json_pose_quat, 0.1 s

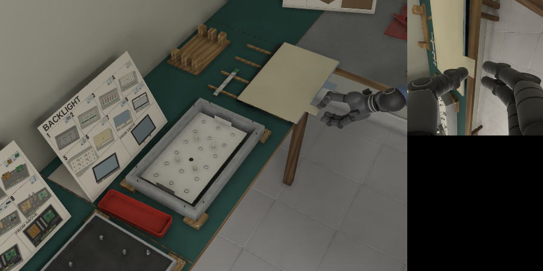R 748 -578 36, 79 0 -62, -62 -1 -79, 24, tips 0 -24 176, 15 22 178, -15 22 178. Base. Camera 423 747 1304, 37 -57 -74, -84 -54 0
{"arm": {"position": [0.748, -0.578, 0.036], "rotation": [0.309, -0.638, 0.633, -0.310], "gripper": 0.024, "thumb": [0.000, -0.024, 0.176], "index": [0.015, 0.022, 0.178], "middle": [-0.015, 0.022, 0.178]}, "base": [0.000, 0.000, 0.000]}

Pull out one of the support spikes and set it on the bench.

{"arm": {"position": [0.738, -0.577, 0.066], "rotation": [0.263, -0.659, 0.654, -0.263]}, "base": [0.000, 0.000, 0.001]}
